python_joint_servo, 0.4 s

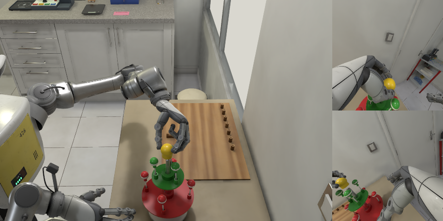R joints 56 65 -20 143 -127 87 -50, 510 -122 258, 43 73 -53, 85 -52 -2, 104, tips 9 -10 133, 25 112 135, 7 113 135, -11 113 131. L joints 68 57 -35 121 75 -62 90, 626 51 326, -8 -76 -65, -99 10 0, 31, tips 14 -25 134, 26 -71 136, 7 -74 135, -11 -46 60. Torso joints 653. Base. Camera 752 -586 986, -16 76 -62, 98 20 0
right.servo_j([0.971, 1.132, -0.349, 2.501, -2.221, 1.522, -0.880])
right.gripper.move(0.104)
right.move_thumb(0.009, -0.010, 0.133)
right.move_index(0.025, 0.112, 0.135)
right.move_middle(0.007, 0.113, 0.135)
right.move_ring(-0.011, 0.113, 0.131)
left.servo_j([1.183, 1.000, -0.619, 2.116, 1.303, -1.086, 1.571])
left.gripper.move(0.031)
left.move_thumb(0.014, -0.025, 0.134)
left.move_index(0.026, -0.071, 0.136)
left.move_middle(0.007, -0.074, 0.135)
left.move_ring(-0.011, -0.046, 0.060)
torso.move(0.653)
base.move(0.000, 0.000, 0.000)

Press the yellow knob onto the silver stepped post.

right.servo_j([0.966, 1.131, -0.351, 2.502, -2.226, 1.519, -0.880])
left.servo_j([1.173, 1.001, -0.622, 2.122, 1.291, -1.077, 1.575])
left.gripper.move(0.016)
left.move_thumb(0.016, -0.051, 0.127)
left.move_index(0.024, -0.058, 0.132)
left.move_middle(0.006, -0.061, 0.131)
left.move_ring(-0.011, -0.047, 0.060)
torso.move(0.654)
